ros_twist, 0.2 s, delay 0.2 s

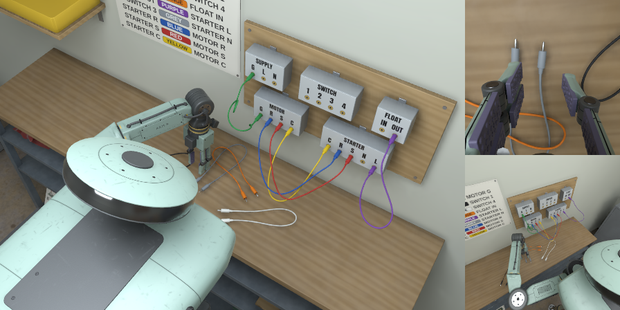R 573 216 86, -14 0 -99, 10 99 -1, 43. Base. Camera -238 -488 1410, 52 37 -77, 56 -83 -1

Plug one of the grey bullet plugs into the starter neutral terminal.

twist: {linear: {x: 0.001, y: 0.001, z: -0.003}, angular: {x: 0.00, y: 0.00, z: 0.00}}
gripper: {position: 0.043}
cmd_vel: {linear: {x: 0.000, y: 0.000}, angular: {z: 0.00}}
